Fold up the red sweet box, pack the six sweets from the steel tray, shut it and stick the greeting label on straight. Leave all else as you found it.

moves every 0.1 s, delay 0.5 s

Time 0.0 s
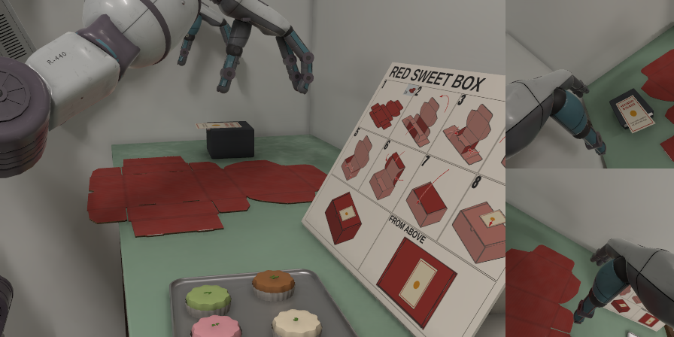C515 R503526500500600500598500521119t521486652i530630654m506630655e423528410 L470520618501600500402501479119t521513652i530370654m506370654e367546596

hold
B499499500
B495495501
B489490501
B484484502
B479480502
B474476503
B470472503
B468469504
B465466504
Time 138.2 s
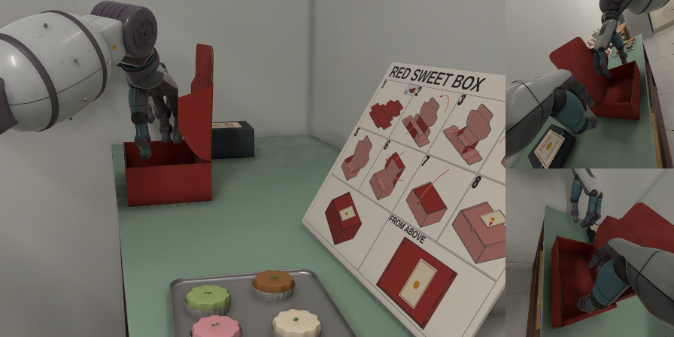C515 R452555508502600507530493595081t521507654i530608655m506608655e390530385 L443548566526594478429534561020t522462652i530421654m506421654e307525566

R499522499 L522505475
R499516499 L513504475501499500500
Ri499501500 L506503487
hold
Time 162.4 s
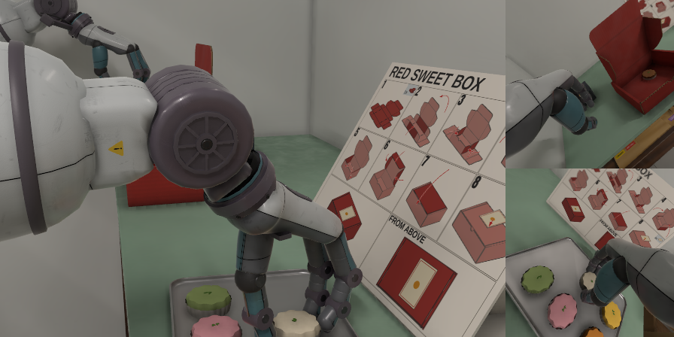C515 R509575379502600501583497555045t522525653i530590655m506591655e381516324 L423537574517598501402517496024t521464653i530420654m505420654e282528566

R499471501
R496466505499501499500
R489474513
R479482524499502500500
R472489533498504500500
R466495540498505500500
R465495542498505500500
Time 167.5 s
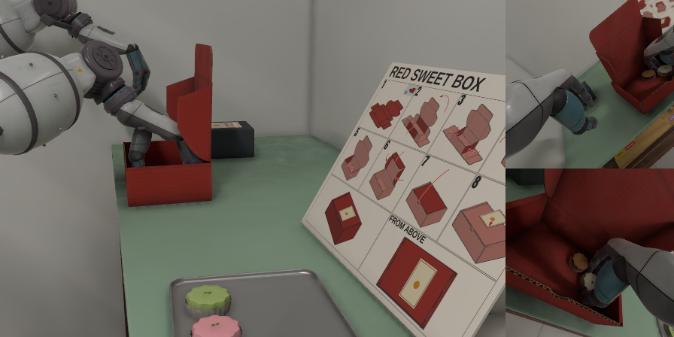C515 R456575502505599485598499521048t520523653i529590654m506591655e375538403 L423537574517598501402517496024t521464653i530420654m505420654e282528566

R501501499i501508501
R500487499
R498471499t500501500i501506500
R491460498t500502500i500500499
R481462495t501500500i500501500m500503500e503498498
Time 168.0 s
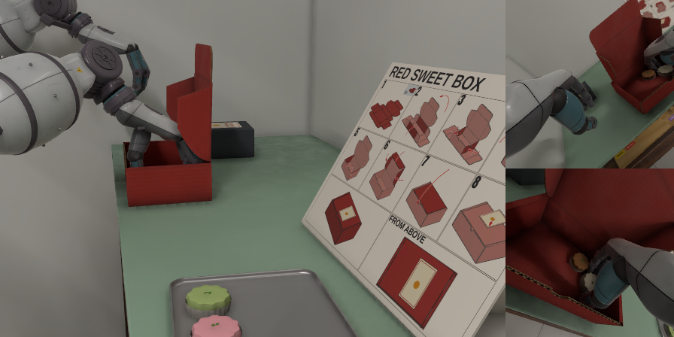C515 R455575502505599485598499521054t520519653i529591654m506595655e375538403 L423536574517598501402517496024t521464653i530420654m505420654e282528566

R471469490t501497500i500502500m500505500e498503493
R466475485e492507488
R466485474e488511479
R470492465e487512470
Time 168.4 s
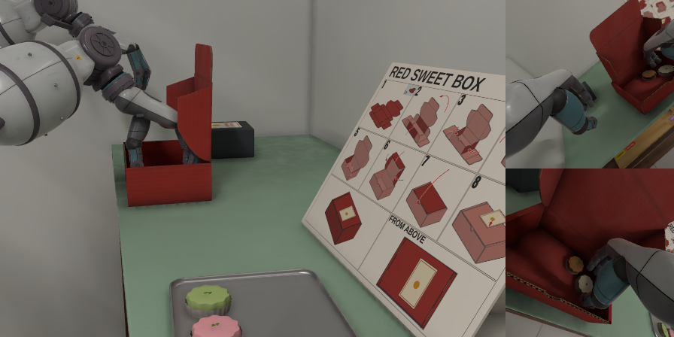C515 R455566502505599485598499521059t521518653i530598655m506595655e376538403 L424536574517598501402517496024t521464653i530420654m505420654e282528566

R475497455e486511462
R481497450e487508458
R489498449499499502500e489505454
R496501450500496502500e491502451
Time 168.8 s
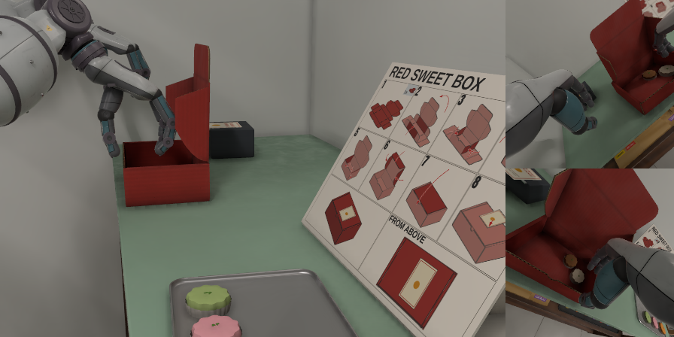C515 R442553497505599485598498521064t521516653i530600655m506600655e375539400 L423536574517598501402517496024t521464653i530420654m505420654e282528566

R510503451500492502500e496496447
R521505453501489502500e501491445
R529504454502487502500e503486445
R531506454502486502500e503483445
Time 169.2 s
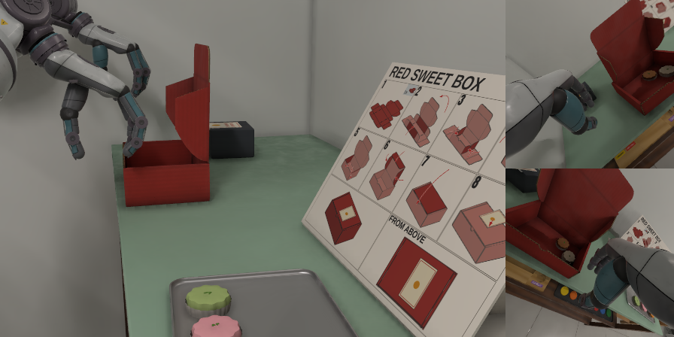C515 R433551478505599485598498521064t521516653i530600655m506600655e369544384 L423536574518598501402518496024t521464653i530420654m505420654e282528566

R532505455503486502500e503479446
R532505455503486502500
R532505454503486501500
R532505454503485501500
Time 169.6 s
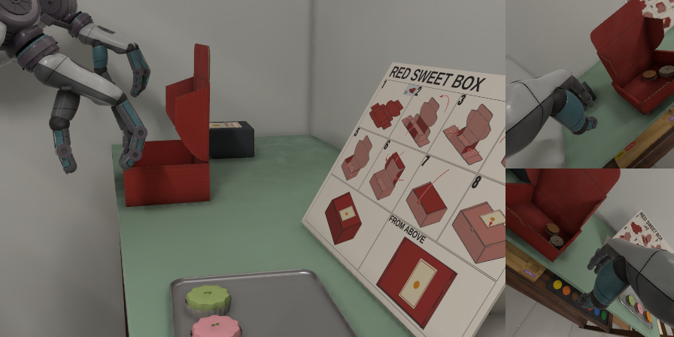C515 R438552458505599487594500534064t521516653i530600655m506600655e367542362 L423536574518598501402518496024t521464653i530420654m505420654e282528566

R532505454503485502500
R533504455503486502500
R533505455503486502500
R533506454503486502500
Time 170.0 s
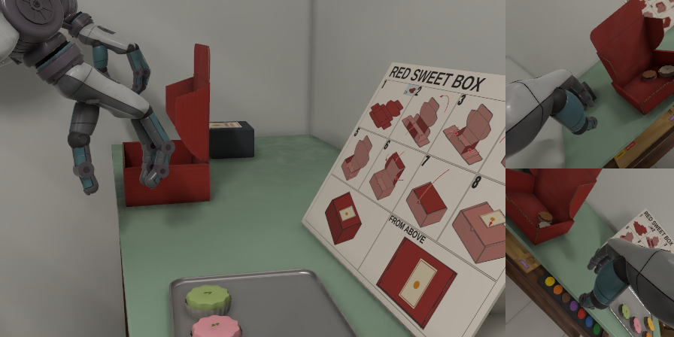C515 R451554439505599491585501553064t521516653i530600655m506600655e369534339 L423536574518598501402518496024t521464653i530420654m505420654e282528566

R533505454504486501500
R532505454504486501500
R532505455503486502500
R530504459502487502500
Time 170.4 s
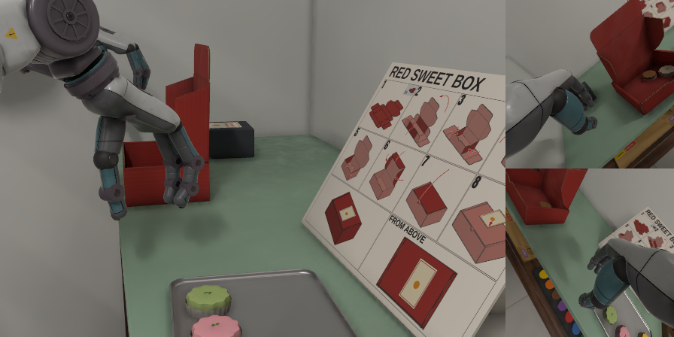C515 R465556420504600495571501571064t521516653i530600655m506600655e371523322 L423536574517598501402517496024t521464653i530420654m505420654e282528566

R519503474501492501500
R506501491500497500500
hold
R499499500
